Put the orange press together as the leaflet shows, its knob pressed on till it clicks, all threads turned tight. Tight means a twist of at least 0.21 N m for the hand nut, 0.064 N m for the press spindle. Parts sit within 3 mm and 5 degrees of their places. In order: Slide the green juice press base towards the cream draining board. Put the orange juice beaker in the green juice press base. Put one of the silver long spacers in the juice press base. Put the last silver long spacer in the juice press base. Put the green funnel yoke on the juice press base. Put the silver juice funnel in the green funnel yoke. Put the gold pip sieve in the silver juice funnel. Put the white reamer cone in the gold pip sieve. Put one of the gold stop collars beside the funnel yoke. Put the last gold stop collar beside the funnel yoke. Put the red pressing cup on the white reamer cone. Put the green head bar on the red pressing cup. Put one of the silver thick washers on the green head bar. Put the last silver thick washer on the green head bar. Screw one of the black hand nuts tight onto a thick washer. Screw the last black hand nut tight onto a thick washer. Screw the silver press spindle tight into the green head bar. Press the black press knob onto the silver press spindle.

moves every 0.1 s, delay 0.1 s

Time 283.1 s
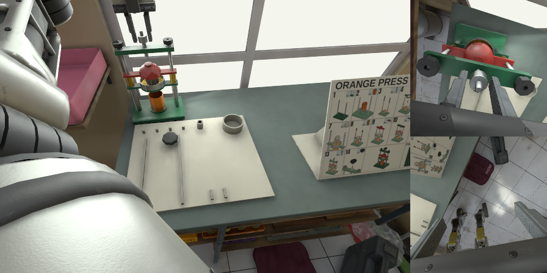C548 R614538284500600500575500434110e604496214 L449563410500600500597500525036e433518340 E541548

L500500500501447500500
L500500500500446500500e500496499
L500500500500447500500
L500499500500447500500
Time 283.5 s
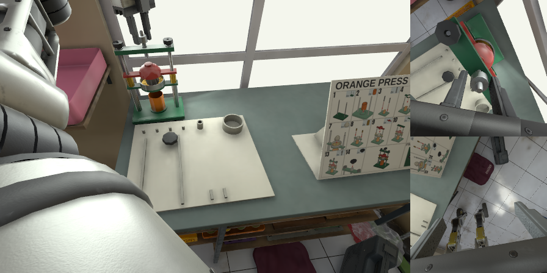C548 R614538284500600500575500434110e604496214 L449564410500600500550500587036e432518340 E541548

L500500500500447500500
L500500500500446500500
L500500500500446500500
L500500500500447500500e501497500
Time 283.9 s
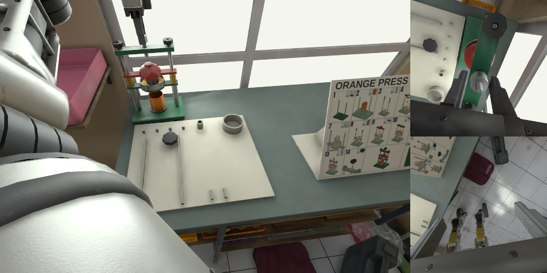C548 R614538284500600500575500434110e604496214 L449564410500600500472500596036e432518340 E541548

L500500500500447500500
L500500500500447499500
L500501500500446500500
L500500500500446500500
